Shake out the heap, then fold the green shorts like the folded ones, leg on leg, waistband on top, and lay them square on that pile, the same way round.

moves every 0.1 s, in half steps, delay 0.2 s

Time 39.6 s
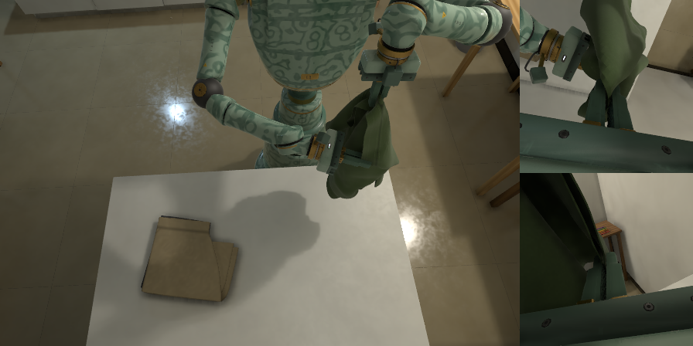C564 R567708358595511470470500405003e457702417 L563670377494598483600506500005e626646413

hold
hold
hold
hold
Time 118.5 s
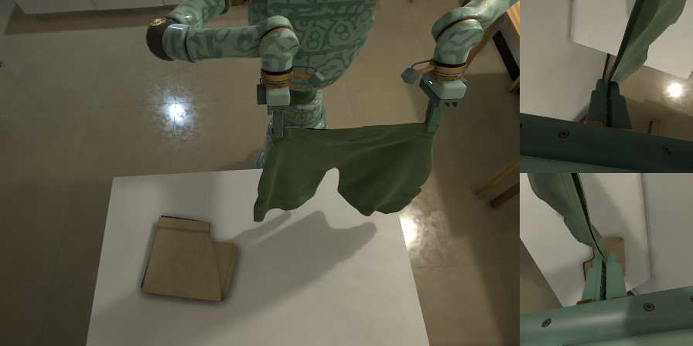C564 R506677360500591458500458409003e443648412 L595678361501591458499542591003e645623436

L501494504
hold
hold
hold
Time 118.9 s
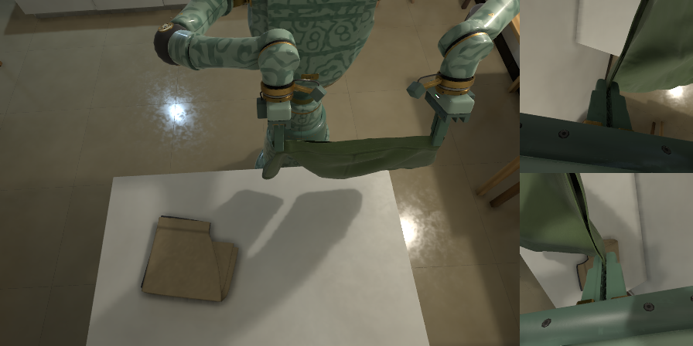C564 R506676353500591458500458409003e446649411 L595677354501591458499542591003e642624432

L499500498
L499498498
hold
hold
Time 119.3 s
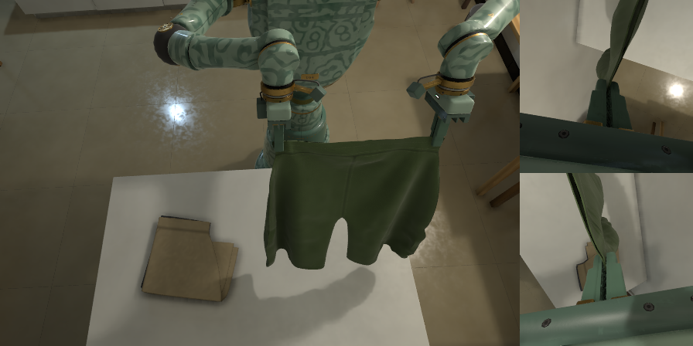C564 R506677353500591458500458409003e446649411 L595677353501591458499542591003e642624432

R500498500
hold
L499498503
hold
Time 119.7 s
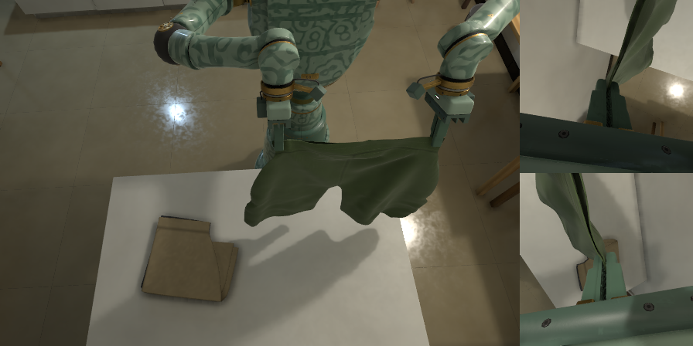C564 R506676353500591458500458409003e446649411 L595677353501591458499542591003e642624432

hold
hold
hold
hold
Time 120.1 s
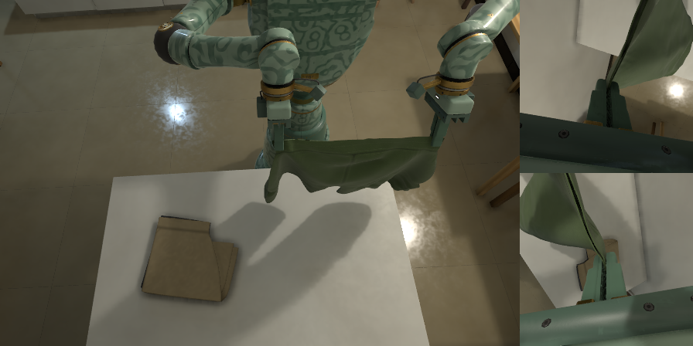C564 R506676353500591458500458409003e446649411 L595677353501591458499542591003e642624432

hold
hold
hold
hold
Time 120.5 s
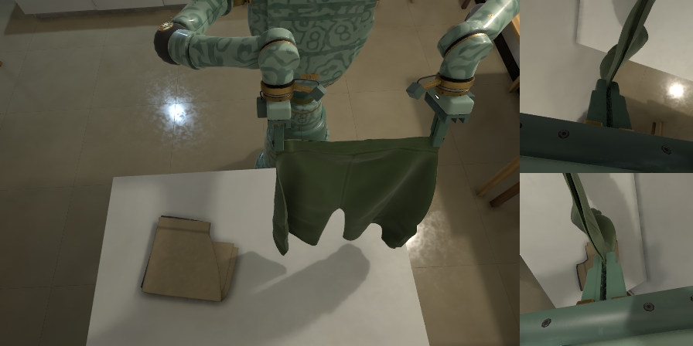C564 R506676353500591458500458409003e446649411 L595677353501591458499542591003e642624432

hold
hold
hold
hold
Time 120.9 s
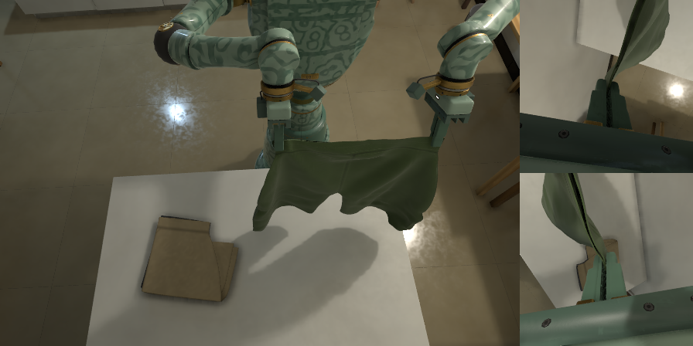C564 R506676353500591458500458409003e446649411 L595677353501591458499542591003e642624432

hold
hold
hold
hold
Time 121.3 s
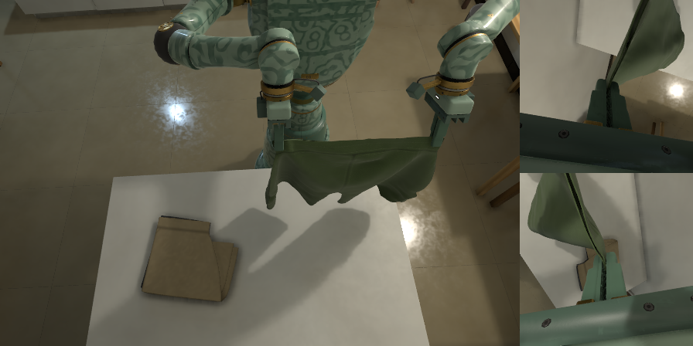C564 R506676353500591458500458409003e446649411 L595677353501591458499542591003e642624432

hold
hold
hold
hold
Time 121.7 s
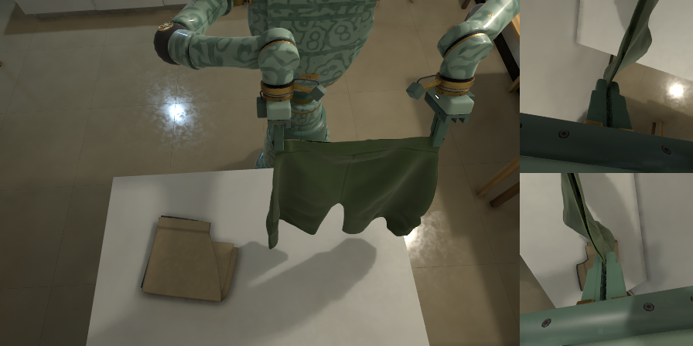C564 R506676353500591458500458409003e446649411 L595677353501591458499542591003e642624432

hold
hold
hold
hold
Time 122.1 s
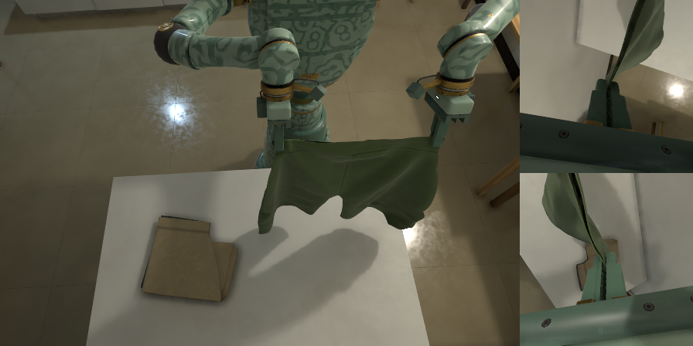C564 R506676353500591458500458409003e446649411 L595677353501591458499542591003e642624432

hold
hold
hold
B503500500
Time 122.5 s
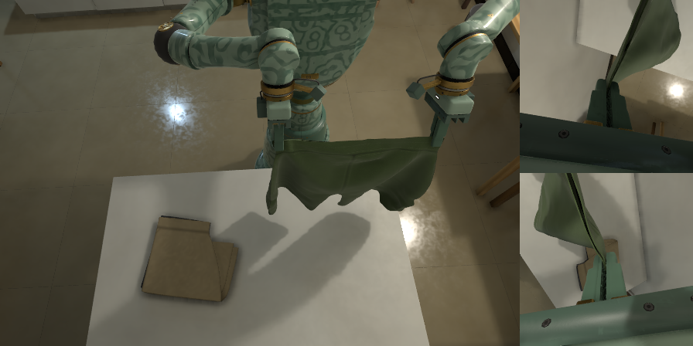C564 R506676353500591458500458409003e446649411 L595677353501591458499542591003e642624432

B507500500
B512500500
B516500500
B519500500
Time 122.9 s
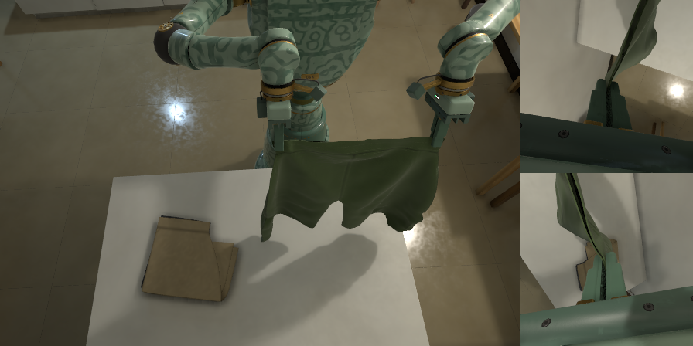C564 R506676352500590457500457410003e446649410 L595676352501591457499543590003e642624430

B521500500
B524500500
B525500500
B525500500
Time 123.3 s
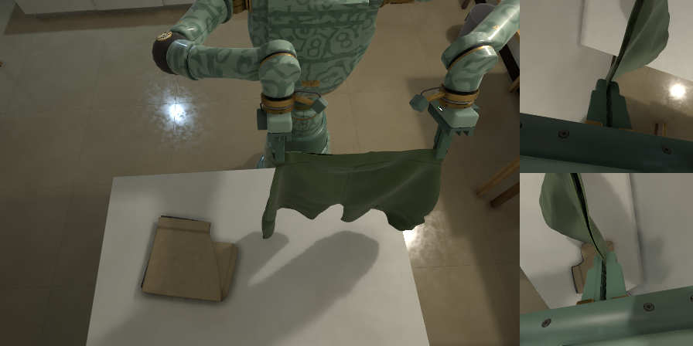C564 R506676344500591458500458409003e446649402 L595677344501591458499542591003e642624423

B525500500
B524500500
B521500500
B518500500
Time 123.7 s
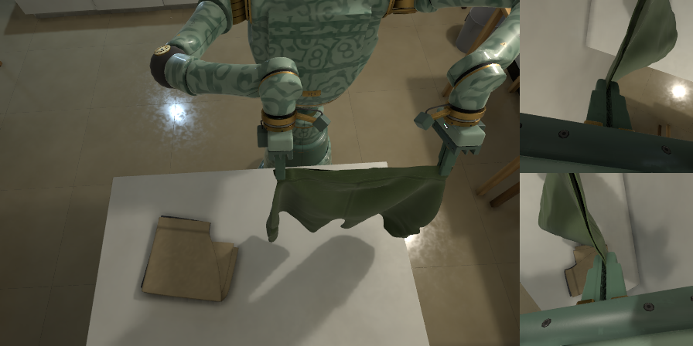C564 R506676333500591458500458409003e446649392 L595677334501591458499542591003e642624412

B515500500
B511500500
B506500500
hold
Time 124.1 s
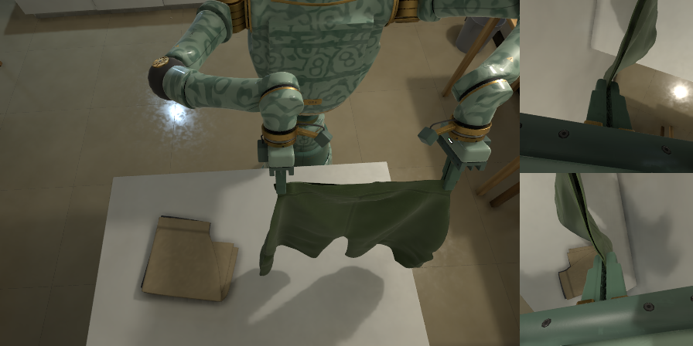C564 R506676325500591458500458409003e446649384 L595677326501591458499542591003e642624404

hold
hold
hold
hold
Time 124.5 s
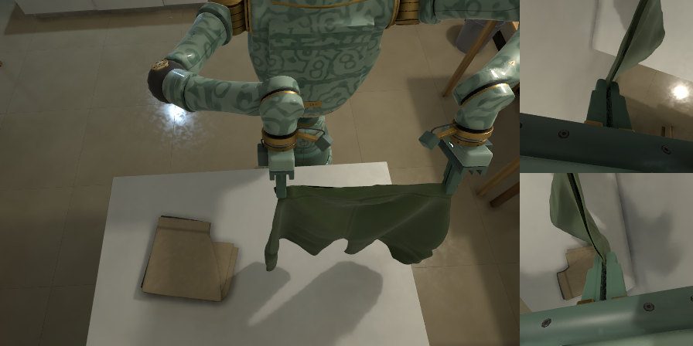C564 R506676324500591458500458409003e446649382 L595677324501591458499542591003e642624403

hold
hold
L499498503
hold
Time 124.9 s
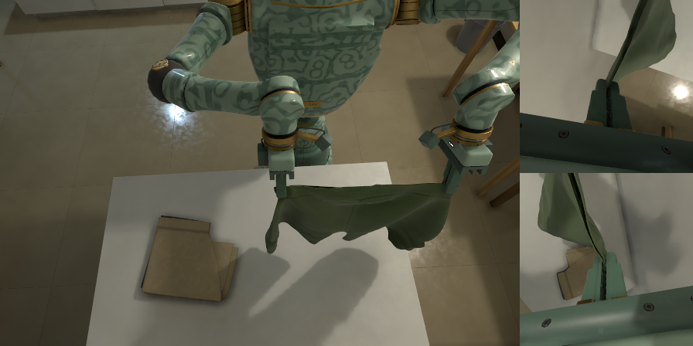C564 R506676324500591458500458409003e446649382 L595677324501591458499542591003e642624403

hold
hold
hold
hold
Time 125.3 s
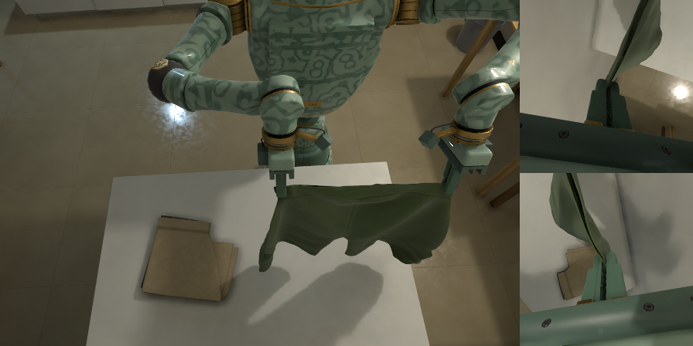C564 R506676324500591458500458409003e446649382 L595677324501591458499542591003e642624403

hold
hold
hold
hold
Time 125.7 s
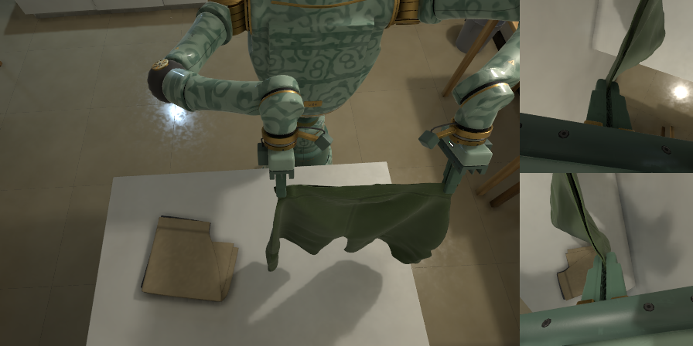C564 R506676324500591458500458409003e446649382 L595677324501591458499542591003e642624403

hold
hold
hold
hold
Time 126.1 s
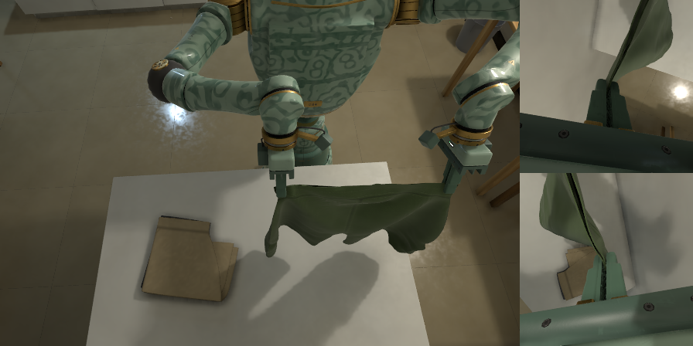C564 R506676324500591458500458409003e446649382 L595677324501591458499542591003e642624403

hold
hold
hold
hold
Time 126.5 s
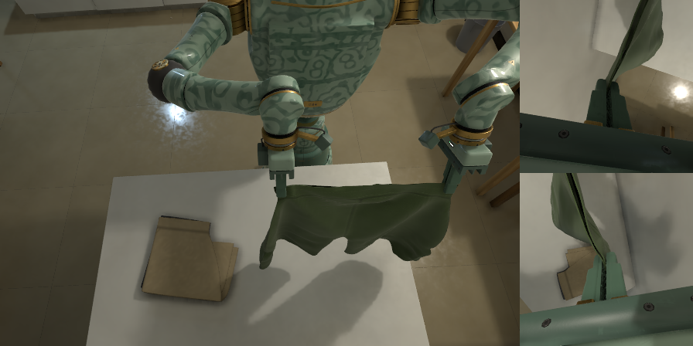C564 R506676324500591458500458409003e446649382 L595677324501591458499542591003e642624403

hold
hold
hold
hold
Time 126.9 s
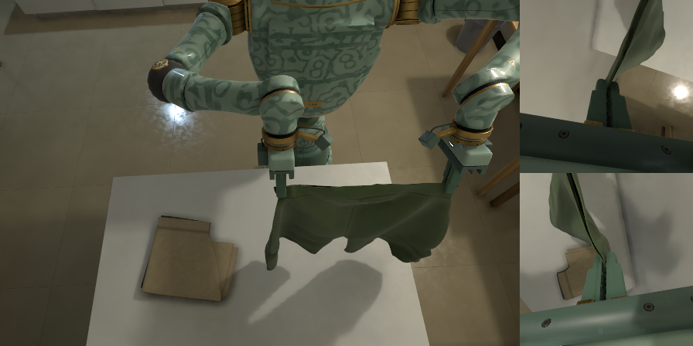C564 R506676324500591458500458409003e446649382 L595677324501591458499542591003e642624403

hold
hold
hold
hold
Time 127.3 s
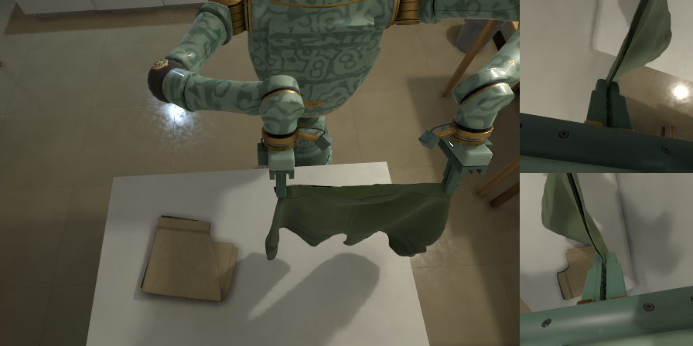C564 R506676324500591458500458409003e446649382 L595677324501591458499542591003e642624403

hold
hold
hold
hold
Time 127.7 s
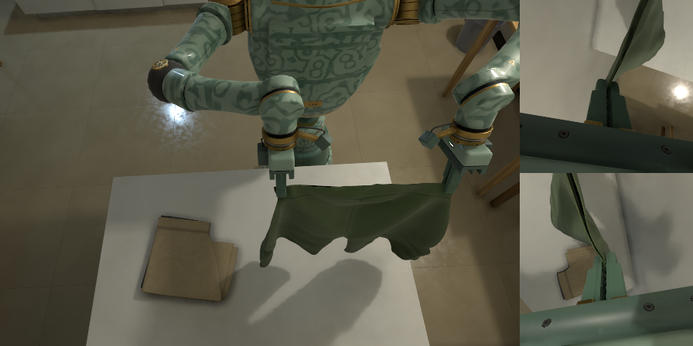C564 R506676324500591458500458409003e446649382 L595677324501591458499542591003e642624403

hold
hold
hold
hold
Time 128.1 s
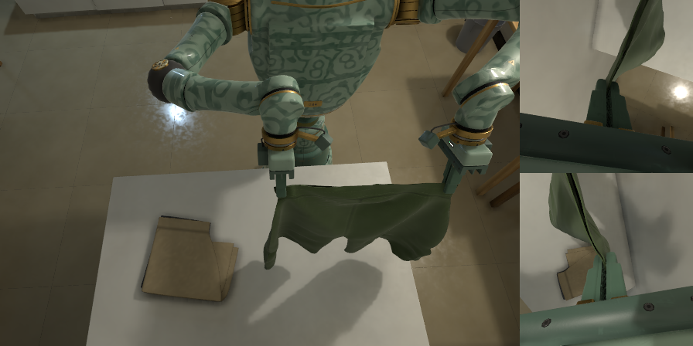C564 R506676324500591458500458409003e446649382 L595677324501591458499542591003e642624403

hold
hold
hold
hold
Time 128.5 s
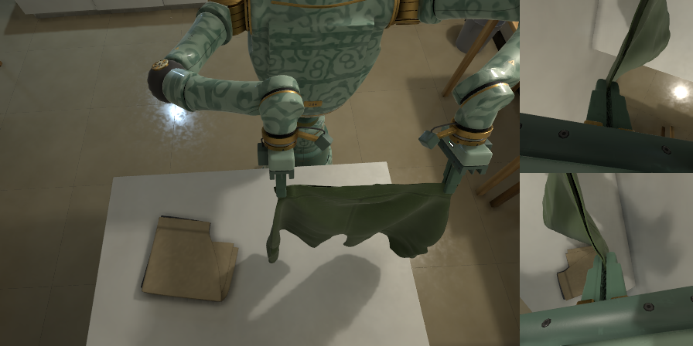C564 R506676324500591458500458409003e446649382 L595677324501591458499542591003e642624403

hold
hold
R499498496 L501498497
R500500490497500499500 L500500490497500499500
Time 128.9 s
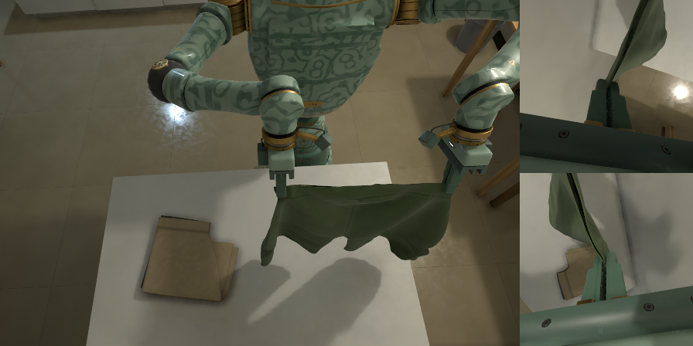C564 R506676324500591458500458409003e446649382 L595677324501591458499542591003e642624403

R501502480496500501500 L501502480496500501500
R499502471494500499500 L501502470493500500500
R500504458493500500500 L502502460493500500500
R500506451490500500500 L501506453490500500500
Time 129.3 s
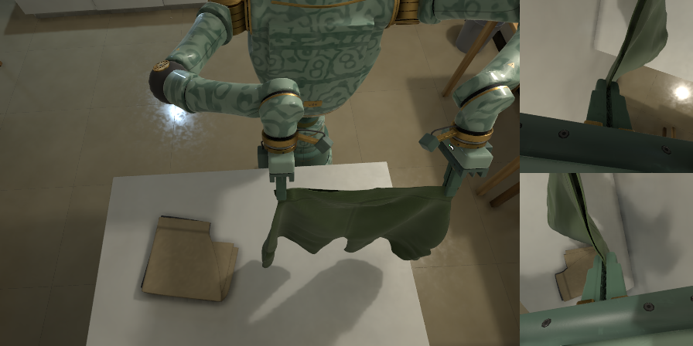C564 R506677323500590457500457410003e447650382 L595677323501590457499543590003e641625402

R500506447488500501500 L502506447490500500500
R501504446488500501500 L501506446490500500500
R501504446488500501500 L500504447488500501500
R500506447490498500500 L502504447487502499500
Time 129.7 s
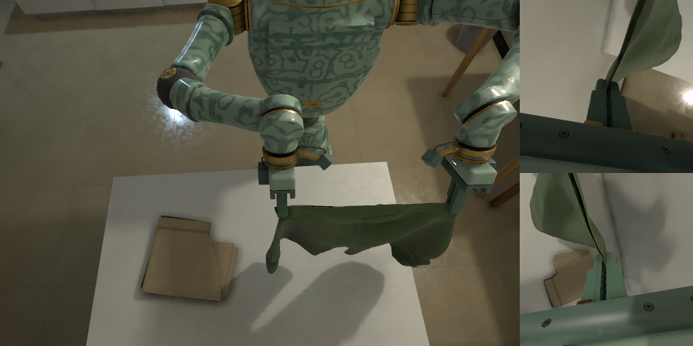C564 R506678312500588452500452412003e451653380 L595679312501588452499548588003e638628398

R500506447489498498500 L502504447487502499500
R500506447487500499500 L501504448490500500500e475514478
R501504446488500501500 L501504448490500500500e474514479
R501502446488500501500 L502504447488500501500e475520478
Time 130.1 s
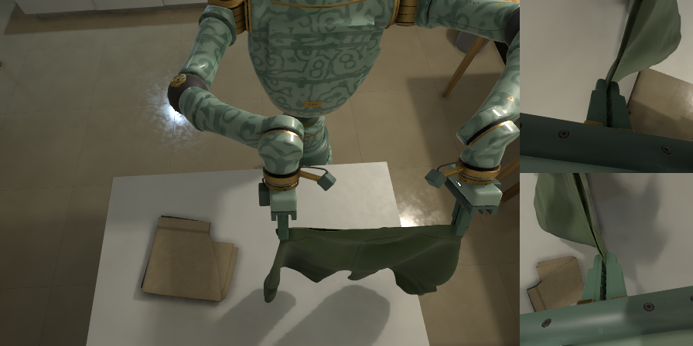C564 R506680302500585447501447415003e456656378 L596680302501584446499554584003e634632393

R501504446488500501500 L502504447488500501500e472522478
R501504448488500501500 L504504449490500500500
R499504457490500500500 L501502456490500500500
R499502464492500498500 L501502466490500500500
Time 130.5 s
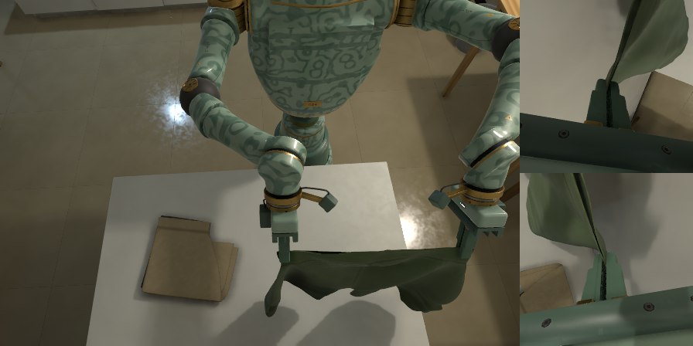C564 R506681289500580441501441420003e464657376 L596682289500580440499560580003e628636388

R500500476493500500500 L501500477
R500498486 L501498487
L501498494
R499496498
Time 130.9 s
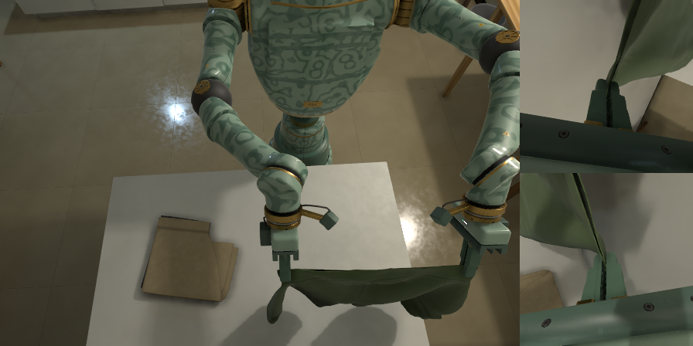C564 R506683281500577437501437423003e469658376 L596683281501577436499564577003e623640384

hold
hold
hold
hold
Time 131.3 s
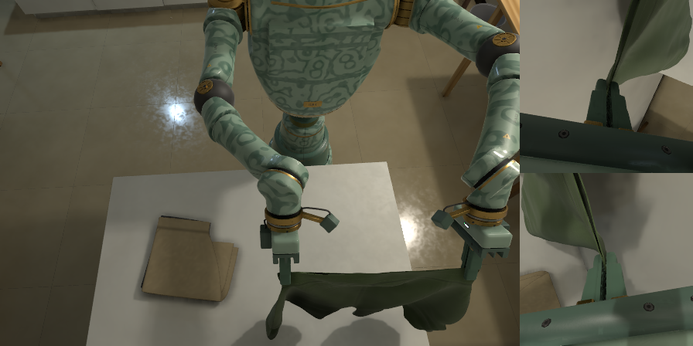C564 R506683280500577436501436423003e471657376 L596683280501577436499564577003e622641384

hold
R499498503
hold
hold
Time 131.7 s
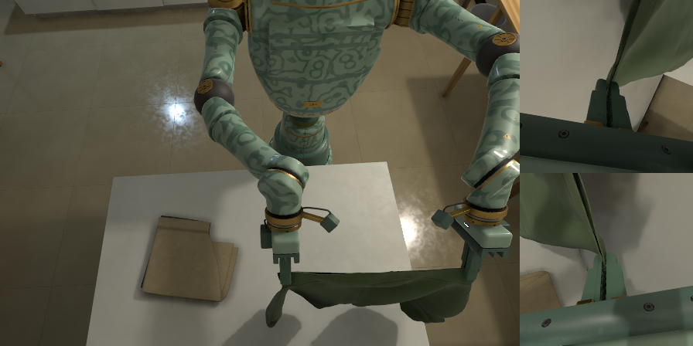C564 R506683280500577436501436423003e471657376 L596683281501577436499564577003e622641384

hold
hold
hold
hold
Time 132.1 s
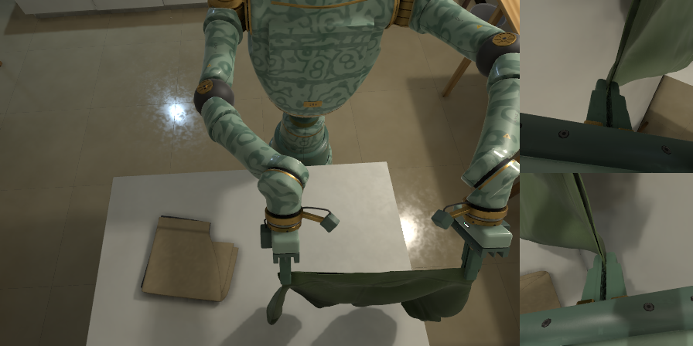C564 R506683280500577436501436423003e470657376 L596683281501577436499564577003e622641384

hold
hold
hold
hold
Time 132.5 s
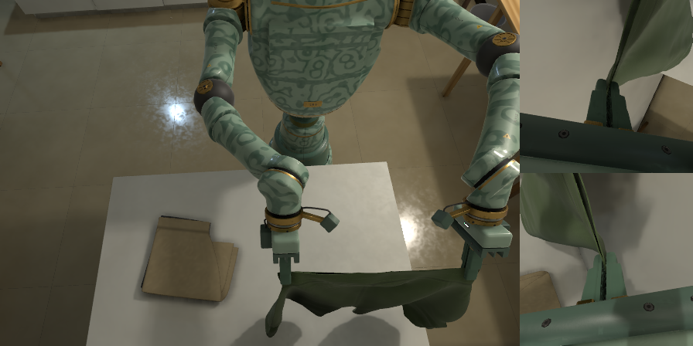C564 R506683280500577436501436423003e470657376 L596683281501577436499564577003e622641384

hold
hold
hold
hold
